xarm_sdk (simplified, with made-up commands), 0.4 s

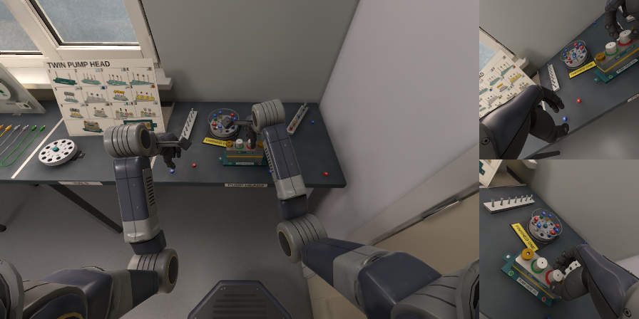R 602 -43 112, -1 -1 -100, 99 11 -1, 24, tips 15 27 124, 24 66 125, 6 66 125, -10 42 56, -22 42 51. L 499 211 133, -1 0 -100, -100 1 1, 29, tips 15 -25 124, 24 -69 125, 6 -69 126, -10 -40 66, -22 -39 60. Base. Head 0 52. Camera 108 0 636, 61 0 -79, 0 -100 0
right.set_servo_cartesian([601.7, -42.7, 111.6, -179.4, 0.2, 96.3])
right.set_gripper_position(209)
right.move_thumb(14.8, 27.3, 124.4)
right.move_index(24.4, 65.9, 125.4)
right.move_middle(6.3, 66.1, 125.4)
right.move_ring(-10.3, 42.3, 56.0)
right.move_little(-22.0, 42.0, 51.3)
left.set_servo_cartesian([498.7, 210.6, 133.2, 179.6, 0.1, -90.3])
left.set_gripper_position(261)
left.move_thumb(15.1, -24.5, 124.4)
left.move_index(23.7, -69.0, 125.2)
left.move_middle(6.4, -69.0, 125.6)
left.move_ring(-9.8, -40.1, 66.1)
left.move_little(-21.6, -39.3, 59.6)
base.move(0.0, 0.0, 0.0)
head.move(0.1, 51.9)

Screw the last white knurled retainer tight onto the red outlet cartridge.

right.set_servo_cartesian([602.3, -42.8, 111.9, -180.1, 0.0, 140.7])
right.set_gripper_position(137)
right.move_thumb(14.8, 32.3, 124.4)
right.move_index(23.4, 61.9, 125.3)
right.move_middle(6.3, 61.6, 125.6)
right.move_ring(-10.2, 40.4, 65.9)
right.move_little(-21.2, 39.2, 59.8)
left.set_servo_cartesian([499.2, 210.6, 133.1, 179.6, 0.1, -90.3])
left.move_thumb(15.1, -24.4, 124.4)
left.move_index(23.6, -68.3, 125.2)
left.move_middle(6.3, -68.2, 125.6)
left.move_ring(-9.9, -40.1, 66.2)
left.move_little(-21.4, -39.4, 59.7)
